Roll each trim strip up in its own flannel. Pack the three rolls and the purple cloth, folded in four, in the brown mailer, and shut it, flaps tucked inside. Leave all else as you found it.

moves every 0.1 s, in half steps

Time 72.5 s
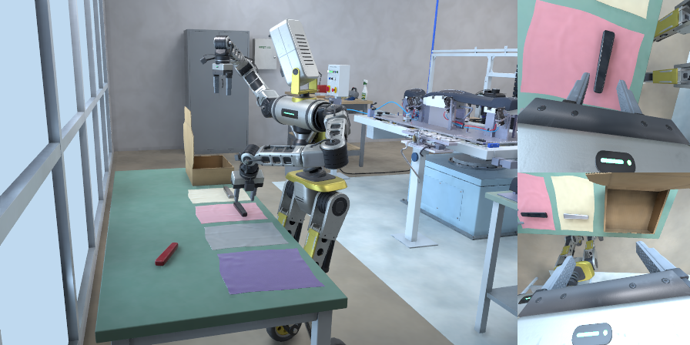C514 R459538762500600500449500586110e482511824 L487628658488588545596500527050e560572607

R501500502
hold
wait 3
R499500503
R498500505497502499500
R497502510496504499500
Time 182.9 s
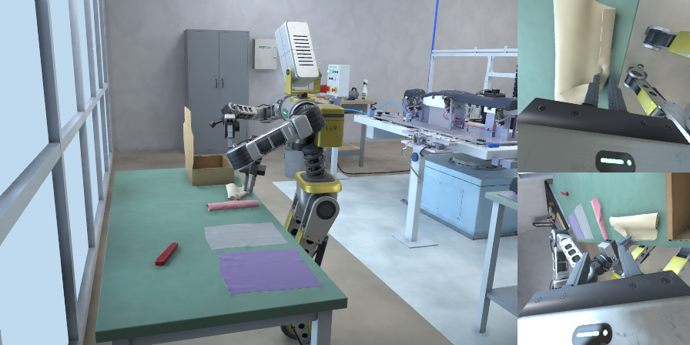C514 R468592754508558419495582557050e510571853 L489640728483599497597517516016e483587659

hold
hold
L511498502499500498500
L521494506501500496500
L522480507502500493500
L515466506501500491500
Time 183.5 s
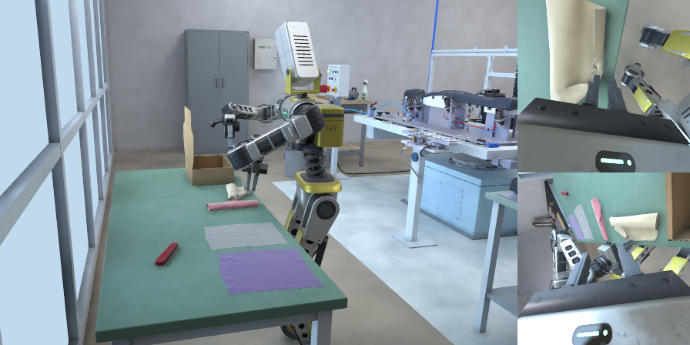C514 R468592754508558419495582557050e510571853 L492638729486599498598514516016e483587660

L501460502500500494500
L484462501500500494500
L466466501500500494500
L456470500501500496500
L454480501501500496500
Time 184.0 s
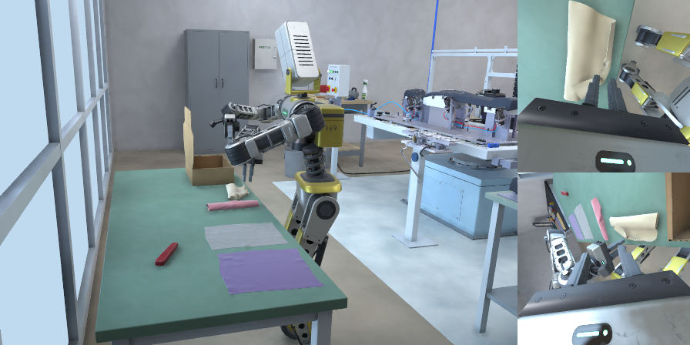C514 R468592754508558419495582557050e510571853 L487629729492600498598508516016e481582659

L456490500502500495500
L456498500502500495500
L456502500502500493500
L453504499500500494500
L455506499500500494500
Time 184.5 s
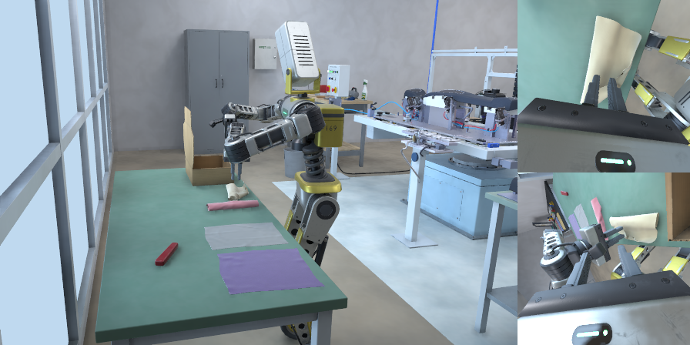C514 R468592754508558419495582557050e510571853 L474628729498600499599502516016e481580658

L462506500
L473506501501500497500
L485504501
hold
hold
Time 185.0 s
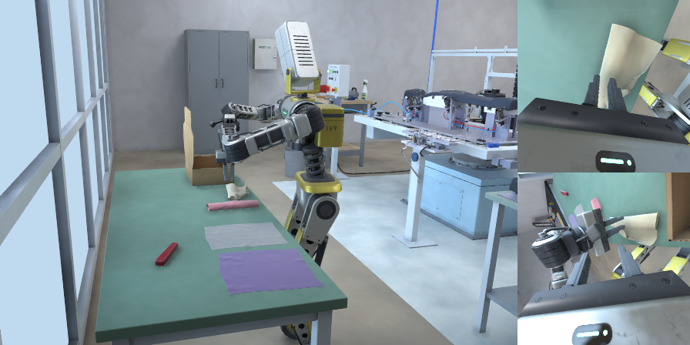C514 R468592754508558419495582557050e510571853 L468629729500600500599500516016e480579659

hold
L503506501500500500536
L504512501500502500500
L509516501500504500500
L510520503500504500500
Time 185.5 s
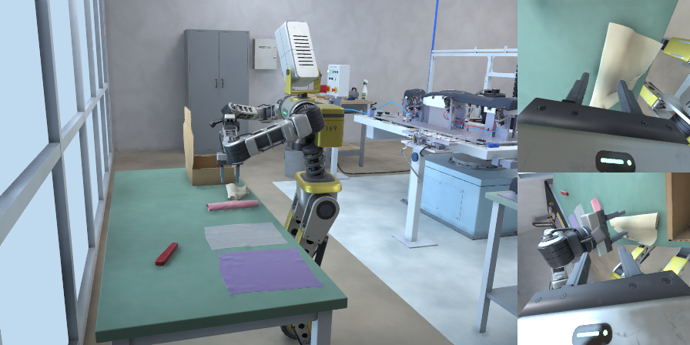C514 R468592754508558419495582557050e510571853 L470632729500600500599500514052e481581659

L508522504501504502500
L505522502501506502500
L504520499
L502520499
L500518500
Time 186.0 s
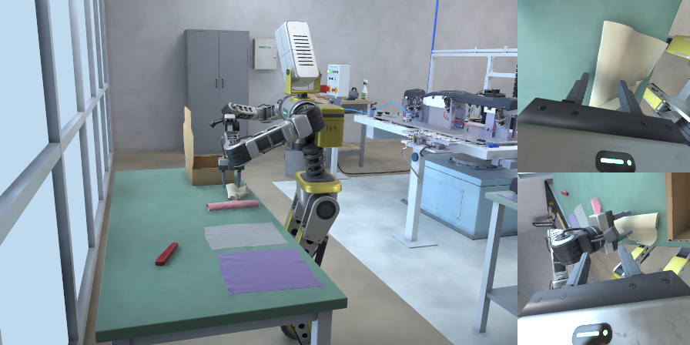C514 R468592754508558419495582557050e510571853 L471637730500600500599500511052e482583659

L500518500
L500518500
L500516500
L500512500
L500508500
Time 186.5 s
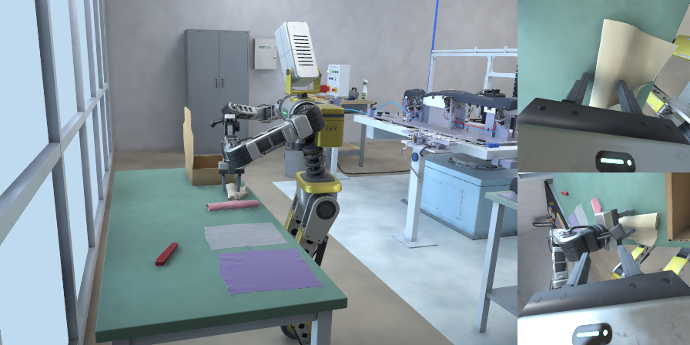C514 R468592754508558419495582557050e510571853 L471641730500600500599500511052e483585659

L500504500
L500502500
hold
hold
L500500500500500500493
hold
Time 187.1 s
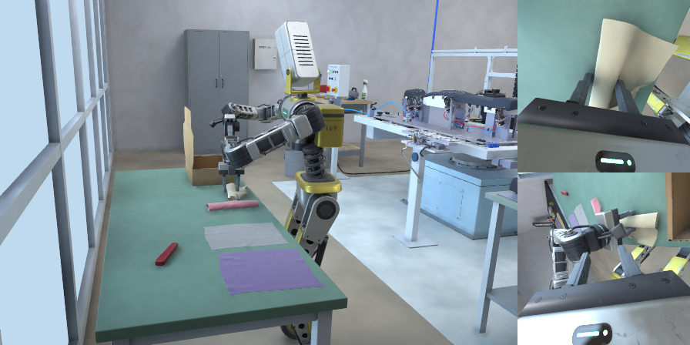C514 R468592754508558419495582557050e510571853 L471642730500600500599500511045e483586659

L500500500500500500493
hold
L500500500500500500493
hold
L500500500500500500493
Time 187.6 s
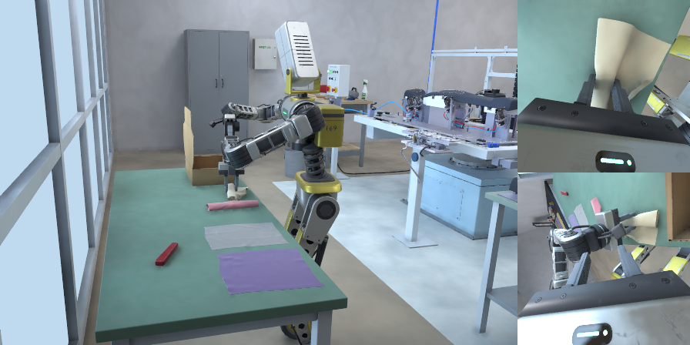C514 R468592754508558419495582557050e510571853 L471642730500600500599500511029e483586659

hold
hold
hold
L500500500500500500493
hold
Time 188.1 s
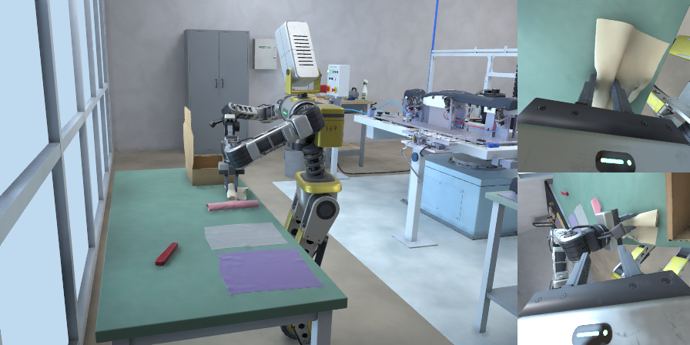C514 R468592754508558419495582557050e510571853 L471642730500600500599500511028e483585659

hold
hold
hold
hold
L500490500
L498476501
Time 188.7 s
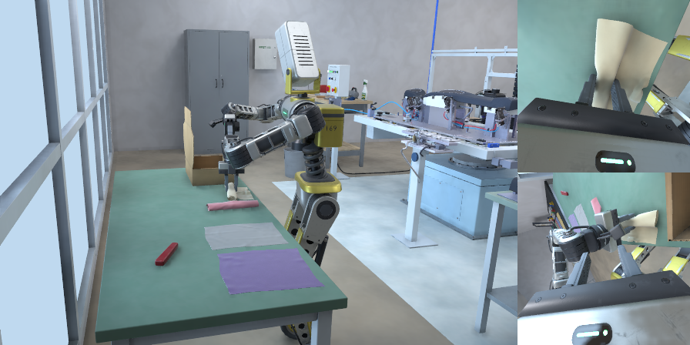C514 R468592754508558419495582557050e510571853 L471640730500600500599500511028e483585659

L497462499
L497452499
L496448495499492498500e490472495
L496448493501486497500e492472494
L497448491500482500500
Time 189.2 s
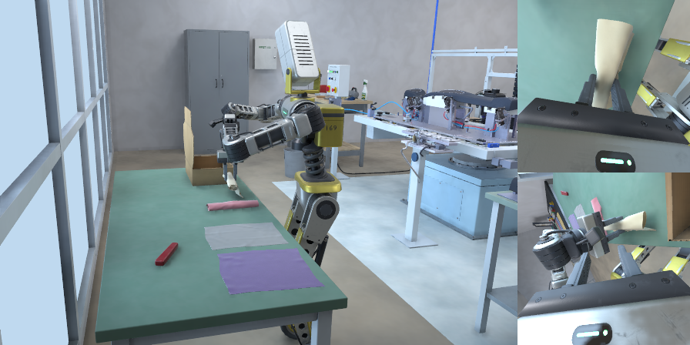C514 R468592754508557419495582557050e510571853 L470627729500600500598499518028e481579658

L498450488500482500500
L497450484500482500500
L498452482500482500500e494468483
L498460482500484500500e494462483
L497472486499488498500e495468487
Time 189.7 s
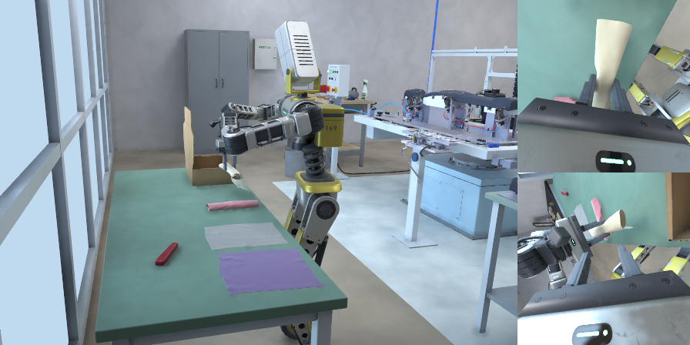C514 R468592754508558419495582557050e510571853 L469615724500600500594500533028e479572654

L500486494e497482497
hold
hold
hold
hold
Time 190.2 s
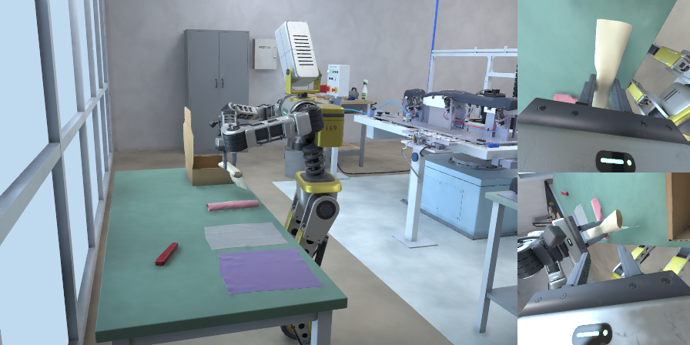C514 R468592754508558419495582557050e510571853 L469614724501600500594499535028e479570653

hold
hold
hold
hold
hold
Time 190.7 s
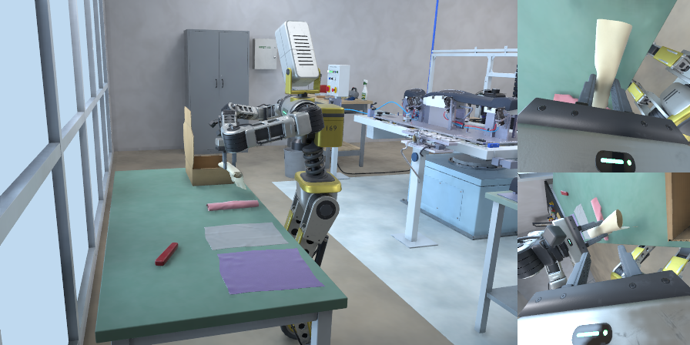C514 R468592754508558419495582557050e510571853 L469614724501600500594499534028e479570653

hold
hold
hold
R501500497498500501500 L499496498504496501500
R500498494496500499500 L501494496511490501500
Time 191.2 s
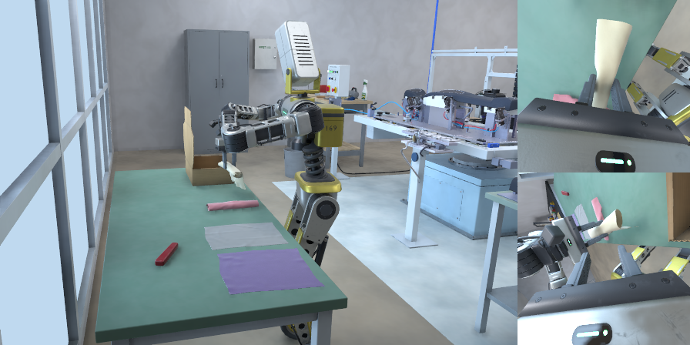C514 R468592754508557418495582556050e510571853 L469614724500600503593499536028e479570652

R501498491496500499500 L501492496516484499500
R501498489496500499500 L500490494521480499500
R502498487494500500500 L500488494523480499500
R502498487494500500500 L502486493523480499500
R502498489494500500500 L500486494523478499500
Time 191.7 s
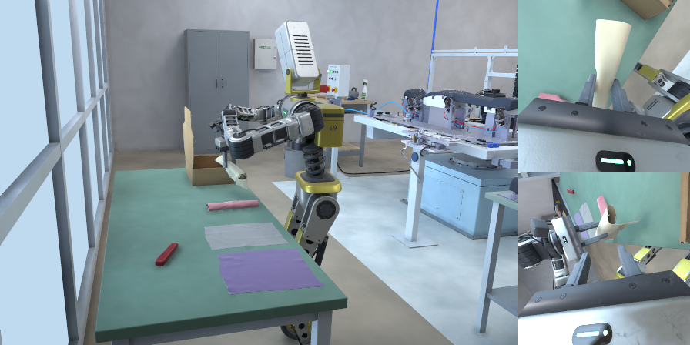C514 R469591751508552415495585552050e510573853 L469610722499598522585489552028e484573642

R501496489494500500500 L498488494523478499500
R500496487494500500500 L500488494523480499500
R500498487494500500500 L500488494523480499500
R502498487495500498500 L498488494523478499500
R502498487495500498500 L497488497523478499500
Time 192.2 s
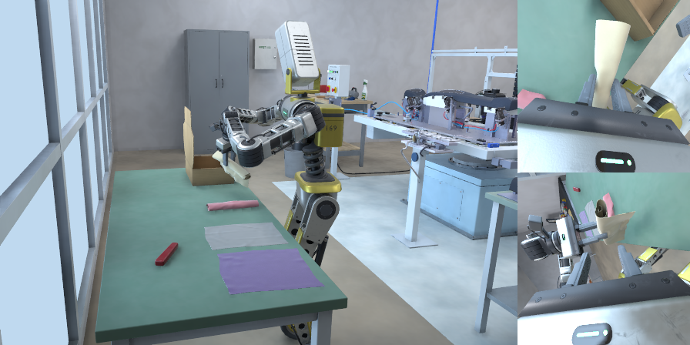C514 R469590747508547412496588547050e509575851 L469607720493591542573476564028e492577632

R500498487494500500500 L497488497523480499500
R501498489494500500500 L496488495523480499500
R502496489494500500500 L496488495523480499500
R502496489494500500500 L497488497523480499500
R502498487494500500500 L497488497523484494500
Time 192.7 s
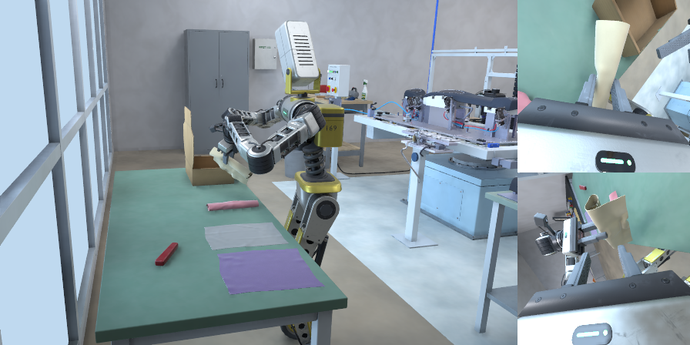C514 R469590744508542410496591542050e508578850 L468604719485580558560460570028e501581624

R502498487494500500500 L497488499525488492500
R502498487494500500500 L497488499525492487500
R501496489493500498500 L499488498527496486500
R501498489495500498500 L499488498527496486500
R501498489496500499500 L499488498526496485500
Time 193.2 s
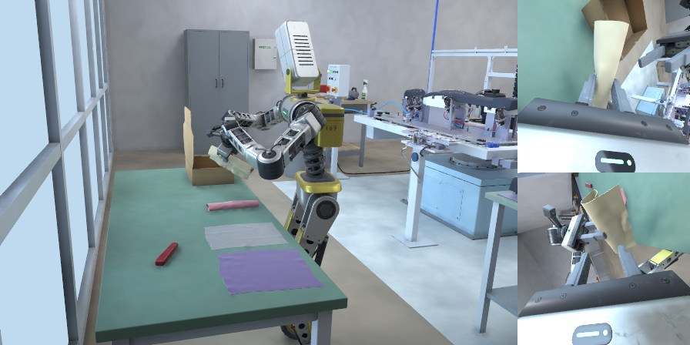C514 R470589741509537408497593537050e507580849 L468601719490565575549437561028e510584619

R502498487494500500500 L499488498526496485500
R502498487494500500500 L499488498526496485500
R502496489494500500500 L497486499527496486500
R502496489494500500500 L497486497529496486500
R500498487494500500500 L497488497528496484500
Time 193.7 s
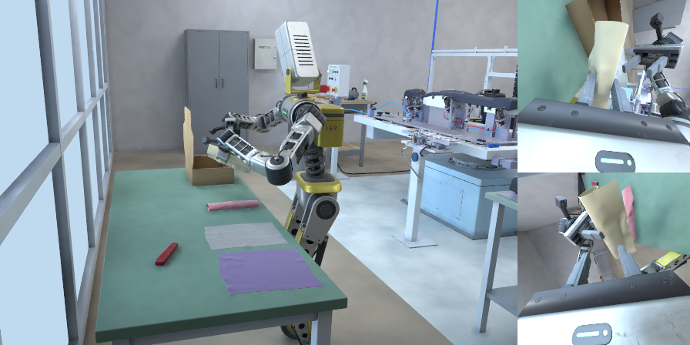C514 R470588737509531405497595531050e507583847 L467597718495545589537418543028e517588617

R500498487494500500500 L497488497526496485500
R501498489493500498500 L497486497527496486500
R502496489493500498500 L497486497527496486500
R502498489496502499500 L495488498526496485500
R500498487496502499500 L495488498526496485500e517520507
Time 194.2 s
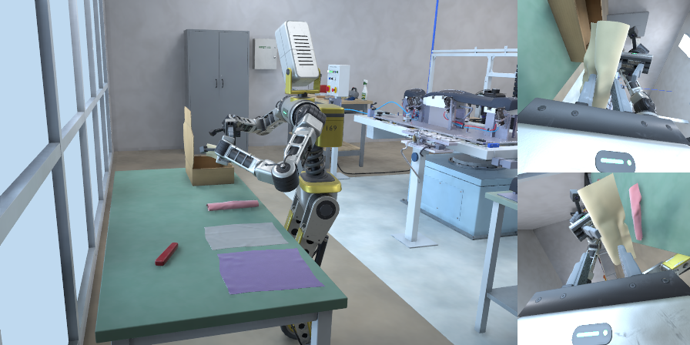C514 R470588734508526404498596526050e506586846 L466594717496522598523405522028e522594618

R500498487494500500500 L495488498526496485500e517520507
R501496489494500500500 L495488498527496486500
R501496489494500500500 L495488498529496486500
R502496489494500500500 L495488498528496484500
R502498487493500498500 L493488498526496485500
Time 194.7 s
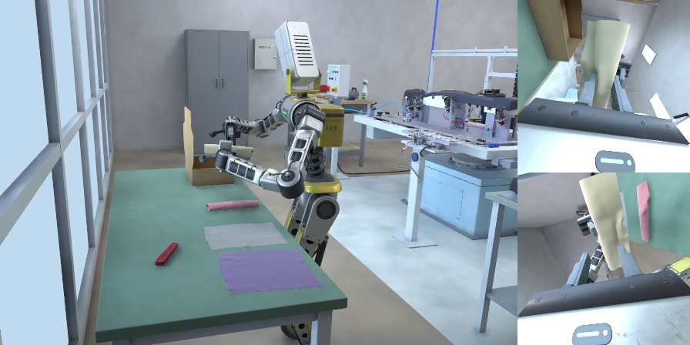C514 R471587731509520402498598520050e505589844 L464590716494497600509400497028e527601622

R502498489493500498500 L492488496525496487500
R501498491496500499500 L495492498521498488500
R500498494 L496494499516498490500
R499500496498500501500
hold
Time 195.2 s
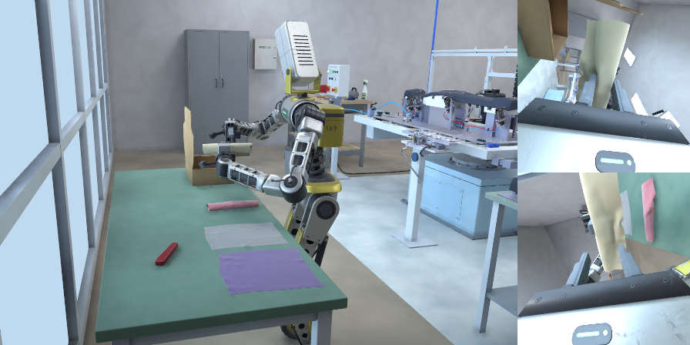C514 R471586729509517402498599517050e505591842 L463589716491483598501401483028e530606626

hold
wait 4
R502500493500500500497
R503502484
R502504474
R503506467
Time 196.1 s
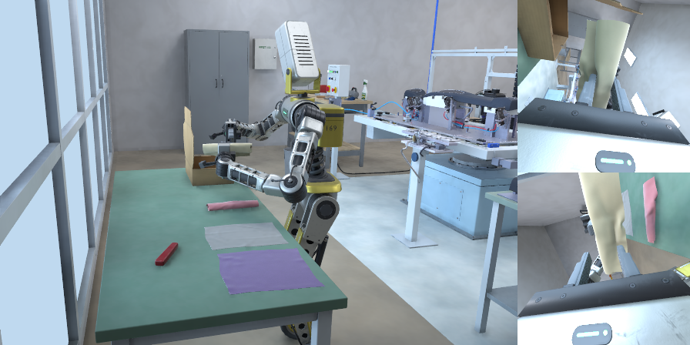C514 R471587726509517402498599517047e503592840 L463589716491484598502401484028e530606626

R503506465
R503506465
R503508465e476504479
R503506467e476500481
R502506474e483504482
